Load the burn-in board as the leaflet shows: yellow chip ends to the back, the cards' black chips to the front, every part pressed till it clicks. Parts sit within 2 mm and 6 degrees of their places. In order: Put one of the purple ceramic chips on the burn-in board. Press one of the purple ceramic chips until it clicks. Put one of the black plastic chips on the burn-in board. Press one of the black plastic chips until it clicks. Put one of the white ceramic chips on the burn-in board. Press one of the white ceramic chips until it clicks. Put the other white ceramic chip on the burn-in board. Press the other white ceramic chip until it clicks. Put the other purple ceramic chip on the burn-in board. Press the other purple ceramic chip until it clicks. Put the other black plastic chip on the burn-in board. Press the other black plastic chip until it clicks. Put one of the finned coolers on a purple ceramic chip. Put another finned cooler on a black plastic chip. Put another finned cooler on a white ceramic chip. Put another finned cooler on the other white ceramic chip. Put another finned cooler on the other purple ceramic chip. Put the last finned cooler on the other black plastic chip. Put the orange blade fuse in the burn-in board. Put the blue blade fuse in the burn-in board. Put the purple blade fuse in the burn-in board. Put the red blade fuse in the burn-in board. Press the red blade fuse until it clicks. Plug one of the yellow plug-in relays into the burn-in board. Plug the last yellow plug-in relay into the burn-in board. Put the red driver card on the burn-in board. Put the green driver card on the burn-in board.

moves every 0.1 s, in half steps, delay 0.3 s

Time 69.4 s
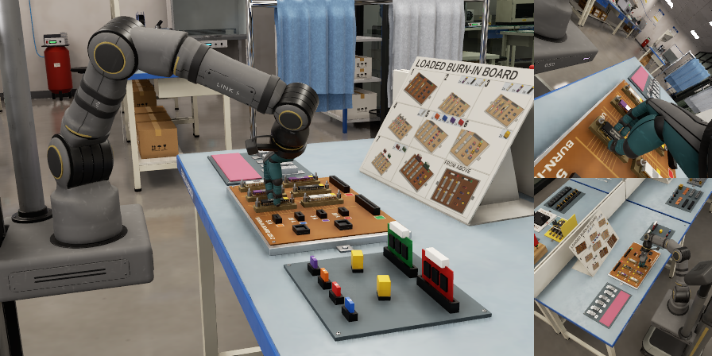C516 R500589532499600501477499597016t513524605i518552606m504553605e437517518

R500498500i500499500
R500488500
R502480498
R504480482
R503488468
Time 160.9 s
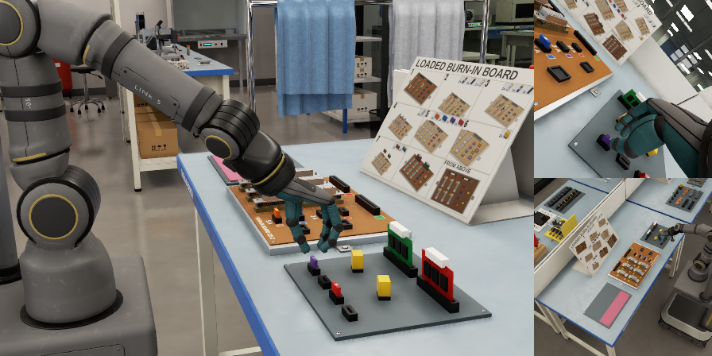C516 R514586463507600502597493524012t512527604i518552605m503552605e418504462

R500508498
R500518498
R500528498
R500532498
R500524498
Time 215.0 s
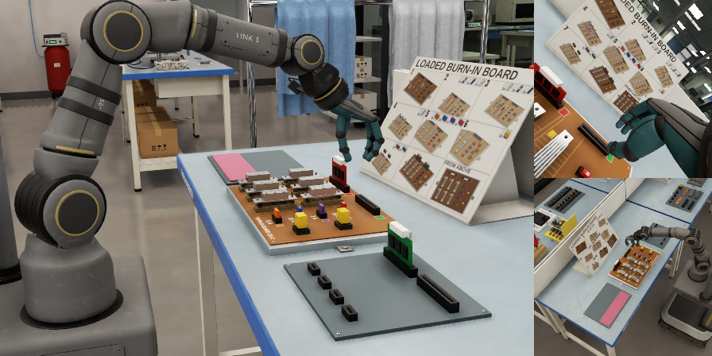C516 R539568525502600502597497524023t513521605i518557606m504557606e444509481

R517500356
R517500356
R517502358
R515512366500500498500
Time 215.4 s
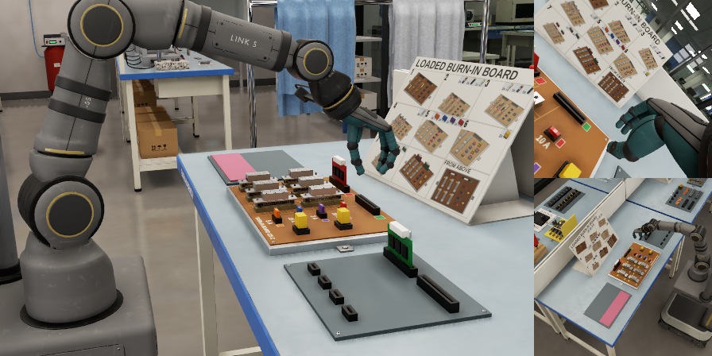C516 R542568502503600502597496524023t513521605i518557606m504557606e441507473

R513524380
R510538410
R507546444
R503538474
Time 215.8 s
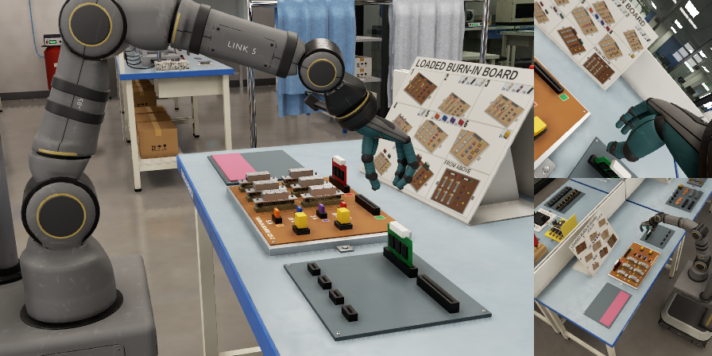C516 R544568480503600502597496524023t513521605i518557606m504557606e442506468

R502522490
hold
hold
hold
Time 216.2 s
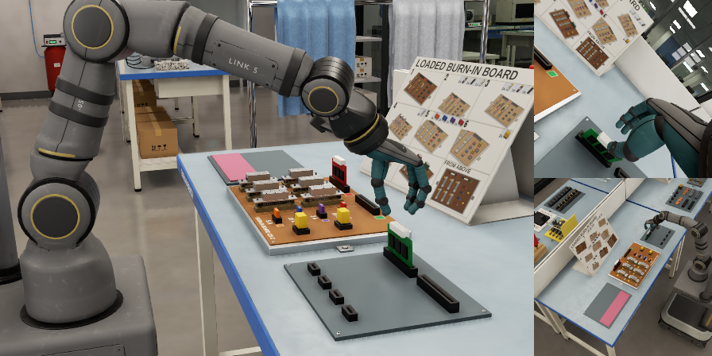C516 R546575468504600502597496524023t513521605i518557606m504557606e444507466

R502508500498500504500
R504516500496500508500
R504528500
R502532500498500506500
R502526498
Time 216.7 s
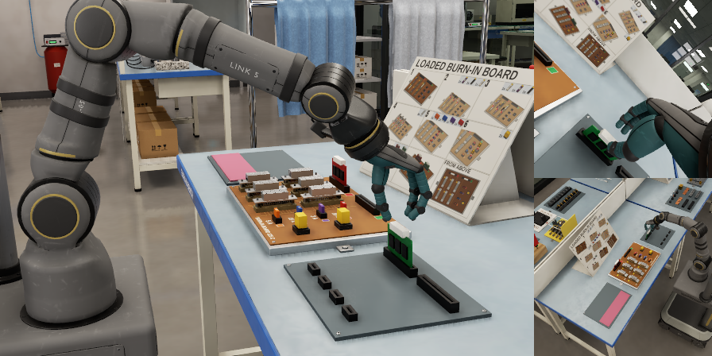C516 R546576468503600501597497524023t513521605i518557606m504557606e445507466

R500516498
hold
R500502500t500504500i500496500m500496500
Rt500506500i500494500m500494500
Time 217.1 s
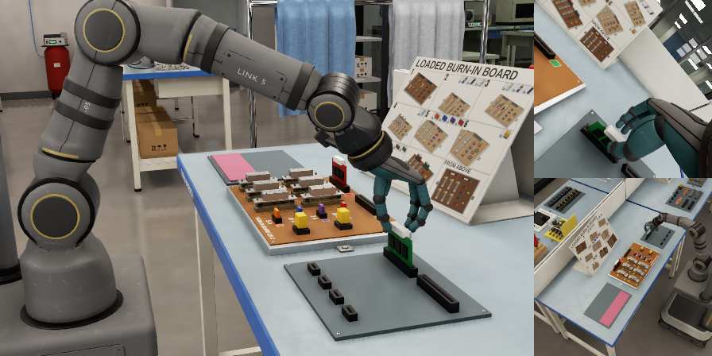C516 R546580468500600500597500524023t513521605i518557606m504557606e447508467

Ri500493500
Rt500505500i500493500m500494500
Rt500505500i500493500m500494500
Ri499493500m500494500
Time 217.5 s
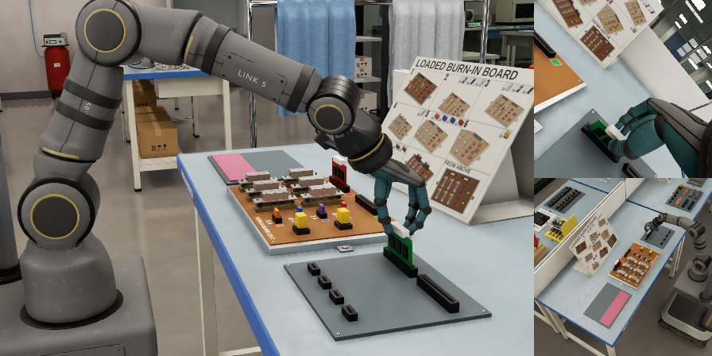C516 R546581468500600500597500524015t513525605i518553606m504553606e448508467

Rt500503499i499496499m500498499
Rt501510497i499493497m500498498
Rt502517494i499490495m500496497
Rt502519493i499490495
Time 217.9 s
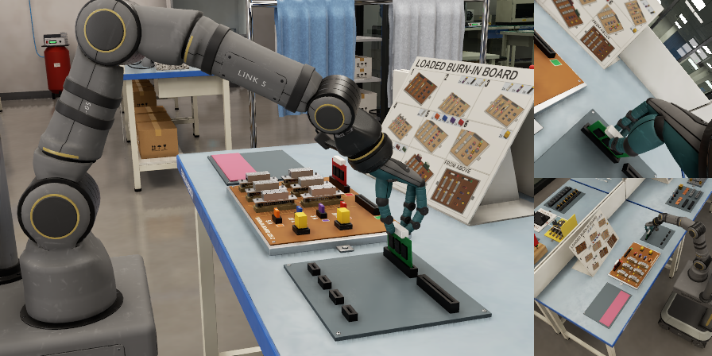C516 R546581468500600500597500524009t513526605i518548607m504548607e448508467

R500496500t502521493i499487494m500494498
R500474502t502519493
R500448510m500493498
R499436542
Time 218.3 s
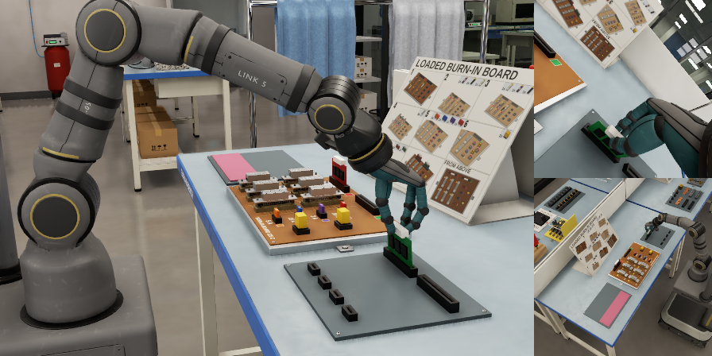C516 R546581468500600500597500524007t513528604i517547606m504548605e448508467

R498440582
R497460620
R495478640
R495490650
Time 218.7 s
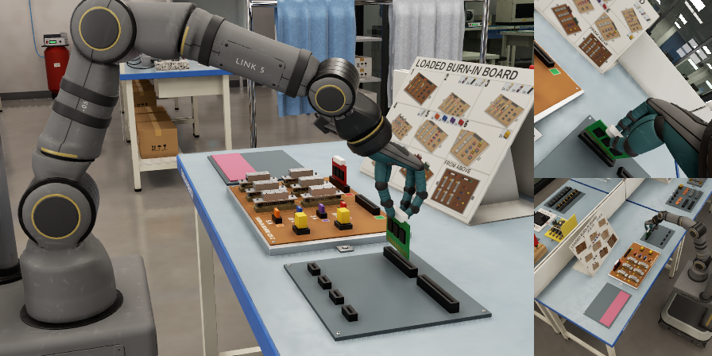C516 R546574471500600500597500524006t513528605i517547606m503548606e446508467

R495496652
R495500654
R495500654
R495500652t501518494m501493497
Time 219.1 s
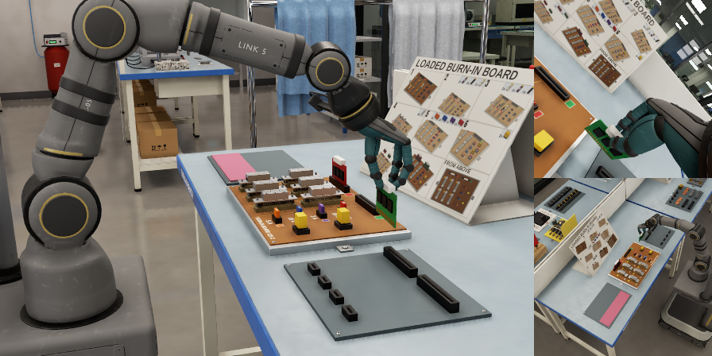C516 R545570492500600500597500524006t513528605i517547606m503548606e444507472

R495502644
R496514616e515526556
R498524582
R499524544
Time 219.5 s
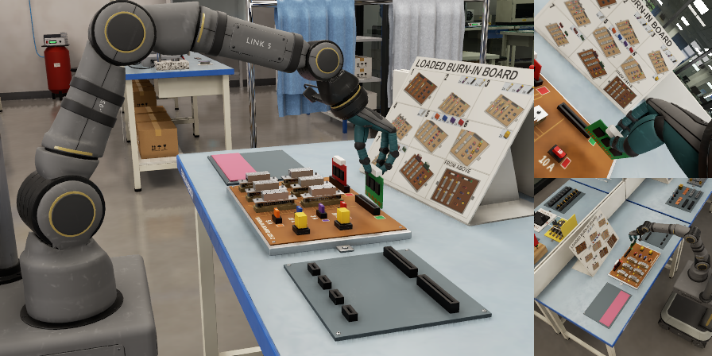C516 R544570517500600500597500524006t513528605i517547606m503547606e447510479

R498514520
hold
hold
hold
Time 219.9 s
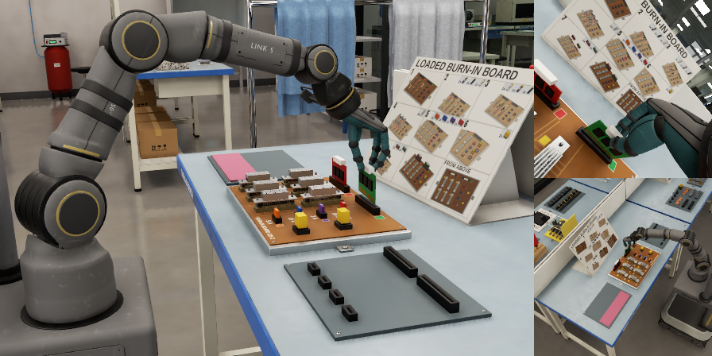C516 R544573530500600500597500524007t512528605i517547606m504547606e449513487

hold
hold
hold
R502498496
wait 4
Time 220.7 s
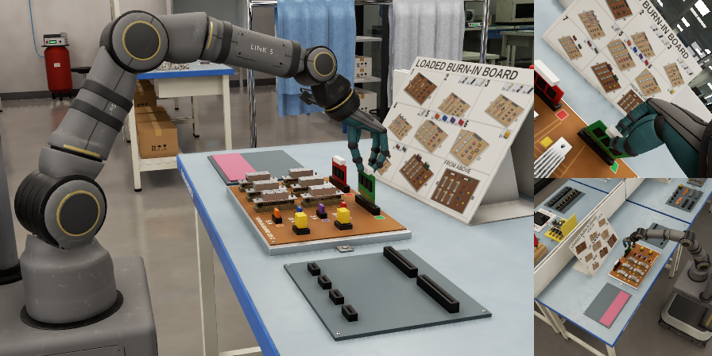C516 R543574530500600500597500524007t512528605i517547606m504547606e449514487

R502504500494498502500
R504508500488496502500
R504512502
R502514500
R502514500
R500514498
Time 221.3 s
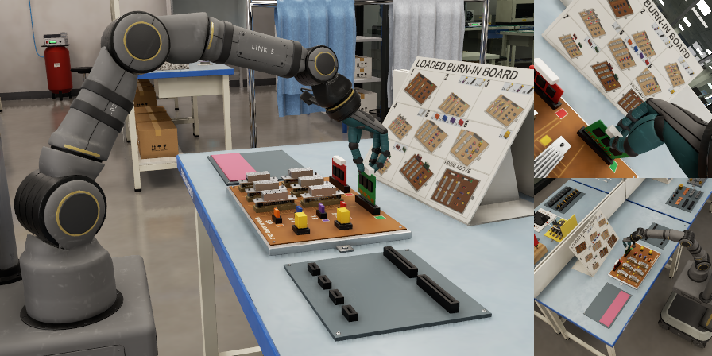C516 R544574530499600498597501525007t512528605i517547606m504547606e450514488

hold
R500508498
hold
hold
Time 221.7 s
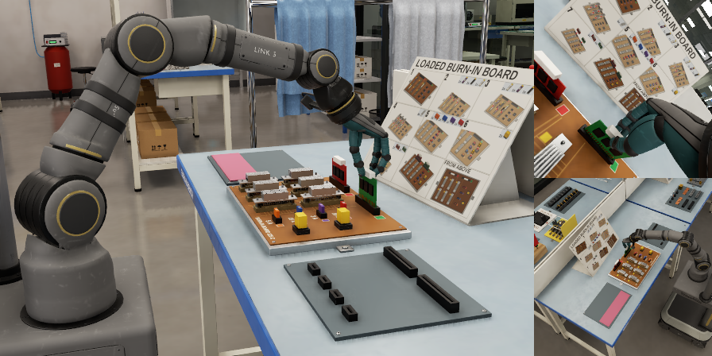C516 R544576530499600495597502526006t512528605i517547606m504547606e451515489

R500514498t502528487i499481491m500490494
R500524498t505538478i498474485m501486492
R500532498t505539477i498473485
R500534498
R500534498
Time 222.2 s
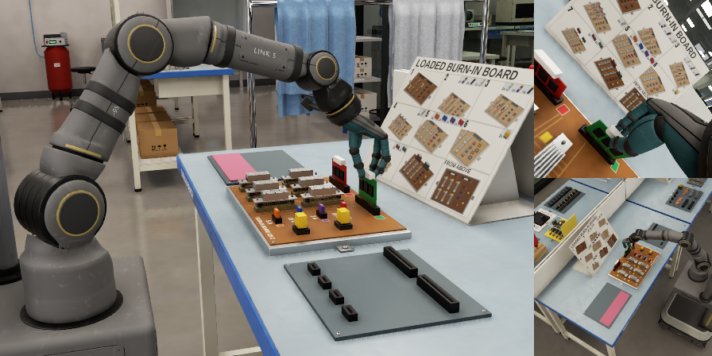C516 R544577530499600495597502526006t512528605i518547606m503547606e451515489

hold
hold
hold
R502512498
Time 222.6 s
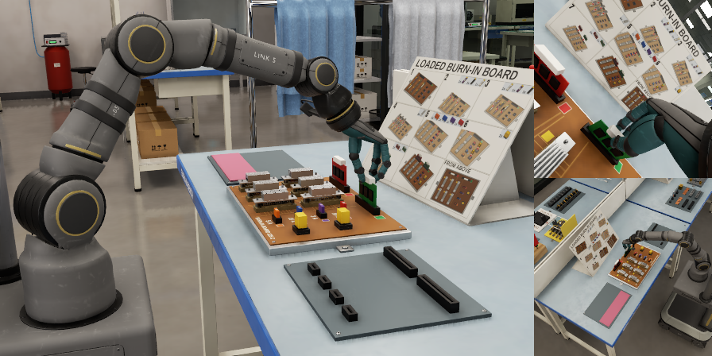C516 R544579531500600495597501526005t512529604i518546606m500547605e451515490

R502502498t505530485i498479489m503489494
R502500498t501511497i499492498m501496499
Rt500499500i500501500m500501500
R500500498
Rt500499499i500502499m500502499
